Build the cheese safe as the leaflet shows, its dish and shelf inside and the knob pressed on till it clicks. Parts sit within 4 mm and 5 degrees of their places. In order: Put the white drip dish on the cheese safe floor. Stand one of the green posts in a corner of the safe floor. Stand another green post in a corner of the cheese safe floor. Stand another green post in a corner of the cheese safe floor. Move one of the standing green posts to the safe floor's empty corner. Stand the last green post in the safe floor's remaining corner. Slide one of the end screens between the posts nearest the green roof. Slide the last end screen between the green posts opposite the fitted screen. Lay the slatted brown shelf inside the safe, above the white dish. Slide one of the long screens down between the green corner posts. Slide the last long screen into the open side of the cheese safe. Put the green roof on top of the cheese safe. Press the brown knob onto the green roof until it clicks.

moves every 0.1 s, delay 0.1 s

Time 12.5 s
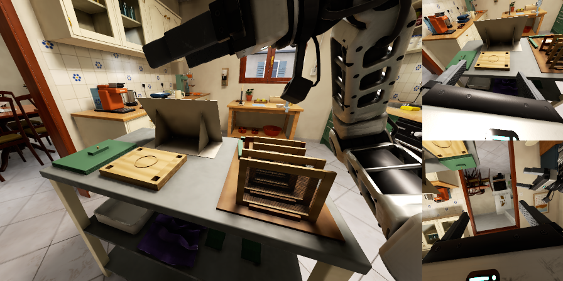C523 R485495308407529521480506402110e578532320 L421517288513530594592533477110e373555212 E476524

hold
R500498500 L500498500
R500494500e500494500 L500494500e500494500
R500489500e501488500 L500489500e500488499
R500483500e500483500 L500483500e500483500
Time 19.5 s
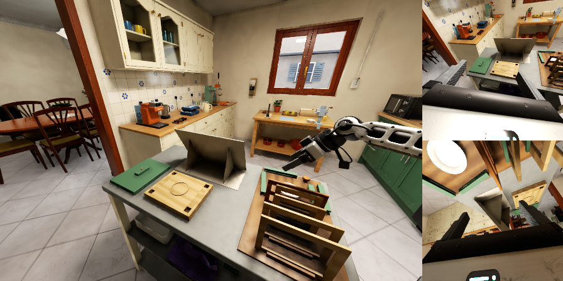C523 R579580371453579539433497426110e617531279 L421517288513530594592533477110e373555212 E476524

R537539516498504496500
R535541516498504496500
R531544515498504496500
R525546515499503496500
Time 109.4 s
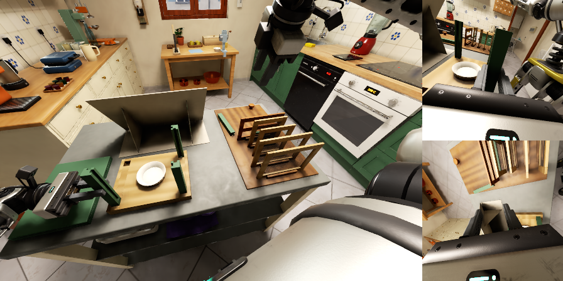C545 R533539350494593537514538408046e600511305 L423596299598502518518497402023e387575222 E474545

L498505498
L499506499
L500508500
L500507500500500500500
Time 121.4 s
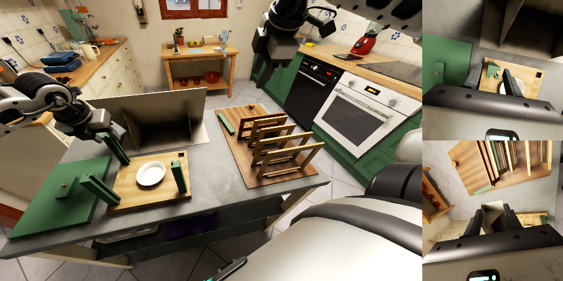C545 R532543353495593537505537407046e599512306 L413584337494594533598500518047e386537253 E474545

R494543529498522508500 L489464473499503505500
R494545531498524508500 L479469464498506508500
R493546531498524509500e487504513 L473472460498509513500
R492546531499525510500e483504515 L471473458497510515500
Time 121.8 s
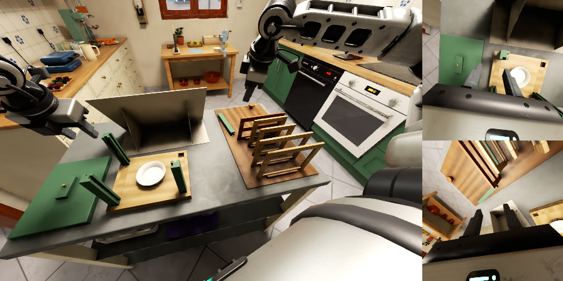C545 R530562366496594535470532410046e596515311 L407569324487593533599510512047e381530245 E474545

R492546531499526511500e482508516 L473472458496508511500
R492546531498526512500e481510516 L475472457496505506500
R491546531497526512500 L477471457496503503500
R490546531497526513500 L478470457496502501500
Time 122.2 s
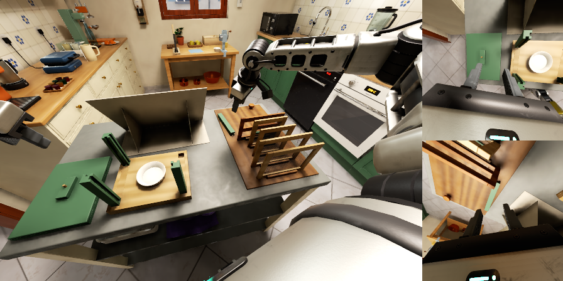C545 R527583380494594534434522428046e588518318 L395557306477592531597524501047e375524229 E474545

R491546531497526513500 L479470457497501501500
R491545530497525512500 L480471458497501501500
R492540526498521510500 L483474462498502501500
R493535521499515507500 L486478468498502502500
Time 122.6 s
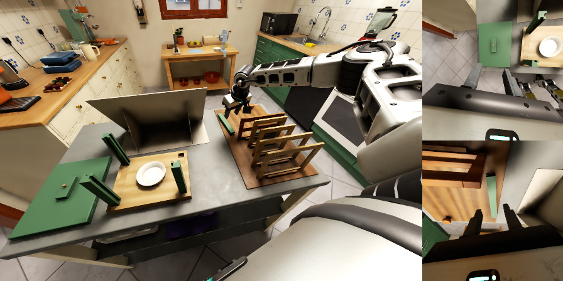C545 R523603392490594532410505457046e577526325 L386545288476593528597526498047e372522213 E474545

R496525513500508504500 L490484477
R498515506500503502500 L494490486
R499507502 L497496494
R499502501
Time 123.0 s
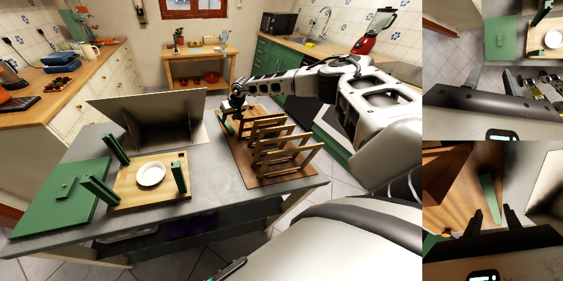C545 R522612397489594532406500467046e570533328 L382539279475593528596527496047e372521205 E474545

hold
L500500500
R500500500
R500504501
R499510502
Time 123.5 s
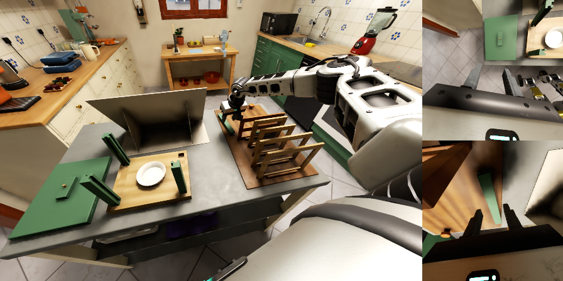C545 R522612397488594532406500467046e570533328 L382539279475593527596527496047e373521204 E474545

R498518503
R498522505
R499521505
R499515503501500499500
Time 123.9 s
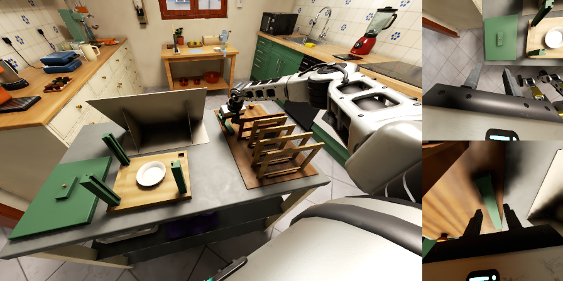C545 R521619399488594532406500467046e567537329 L382539279475593527596527496047e373521204 E474545

R499508501
R500502501500500500500
hold
R500500500
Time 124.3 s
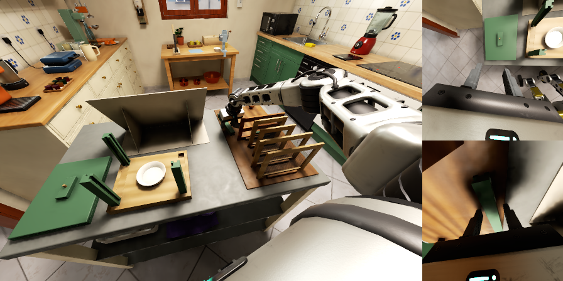C545 R521624399489594533406501467046e564540329 L382539279475593527596527496047e373521204 E474545

hold
R500500499500500500460
R500500500500500500460
R500500501500500500462
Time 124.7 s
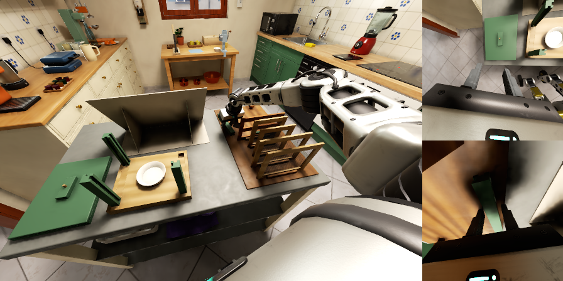C545 R521624399489594532406500467024e565540329 L382539279475593527596527496047e373521204 E474545

R500500500
hold
hold
hold
R500493500
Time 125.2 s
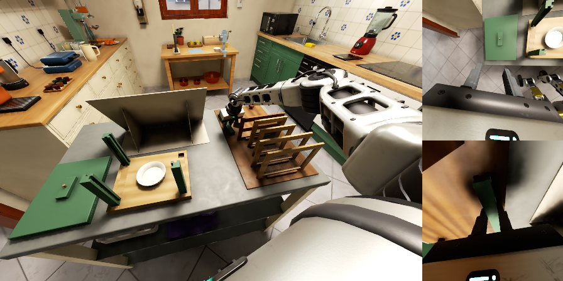C545 R521624400489594532406500467023e565540329 L382539279475593527596527496047e373521205 E474545

R500483499499501500500
R498470494496504503500e509480499
R496462486492508506500e513477498
R493462478487513509500
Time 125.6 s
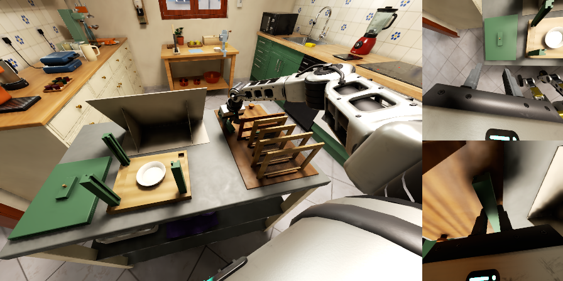C545 R520617398488595530405498469023e567536329 L382538279475593527596527496047e373521204 E474545

R490468472483517512500
R488475470482519514500
R486479469482519514500
R484481468482519514500
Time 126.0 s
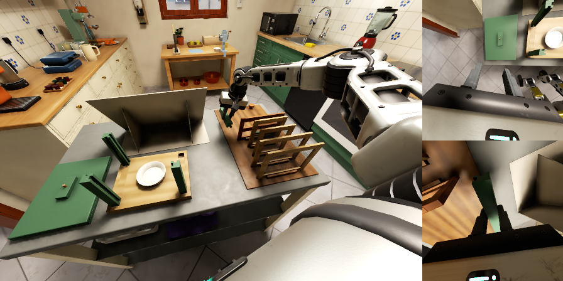C545 R517602387477596513403477495023e573530327 L382539279475593527596527496047e373521204 E474545

R481482467481519514500
R477485465481518514500
R473489464482518514500
R468493463482518514500
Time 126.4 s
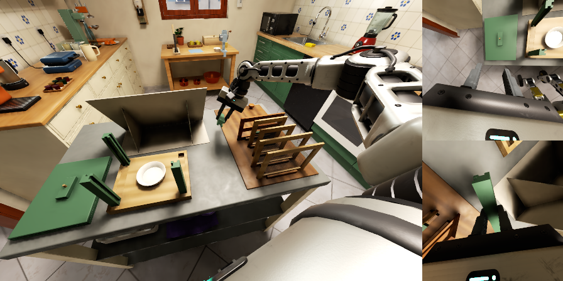C545 R508595373458591497413461530023e580529324 L382539279475593527596527496047e373521204 E474545

R464497463481518514500
R460502465480518514500
R457506468480517513500e494509503
R456509472480517512500
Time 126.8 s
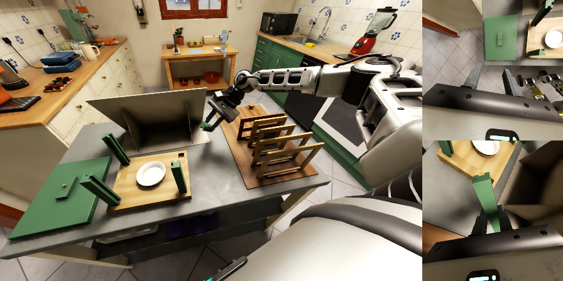C545 R493593358438577487435458563023e582532322 L382539279475593527596527496047e373521205 E474545

R457507477480518512500
R459499481481518512500
R462490484482517512500
R467484486484515510500
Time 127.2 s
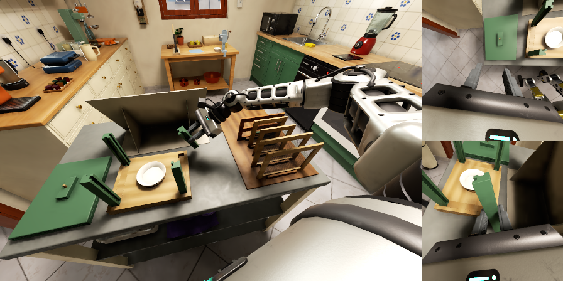C545 R474596347422560485462471588023e578538324 L382539279475593527596527496047e373521204 E474545

R474484488487512508500
R485494493493507505500
R495505498
R500506500
